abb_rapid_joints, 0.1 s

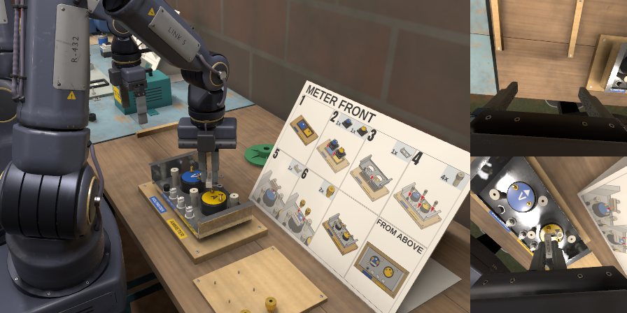R joints -62 35 -48 116 8 46 -45, 373 -90 119, 0 -1 -100, 84 -55 1, 11. L joints -16 6 -14 124 -24 53 17, 335 238 151, 1 0 -100, 1 -100 0, 110. Torso joints 472. Base. Camera 15 -777 595, 45 74 -49, 85 -52 0
T_ROB_R: MoveAbsJ [-61.8,35.4,-47.8,115.9,8.3,45.7,-44.7], vmax, fine, tool0;
T_ROB_R: g_MoveTo 10.8;
T_ROB_L: MoveAbsJ [-16.1,5.8,-14.3,124.2,-23.8,52.9,17.2], vmax, fine, tool0;
T_ROB_L: g_MoveTo 110.0;
Set_torso [471.8];
Set_base [0.0,0.0,0.0];

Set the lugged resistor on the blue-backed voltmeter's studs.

T_ROB_R: MoveAbsJ [-62.9,38.2,-40.1,112.4,7.8,46.4,-54.2], vmax, fine, tool0;
T_ROB_R: g_MoveTo 0.1;
T_ROB_L: MoveAbsJ [-16.0,5.9,-14.3,124.2,-23.8,52.7,17.2], vmax, fine, tool0;
Set_base [-0.1,0.0,0.0];
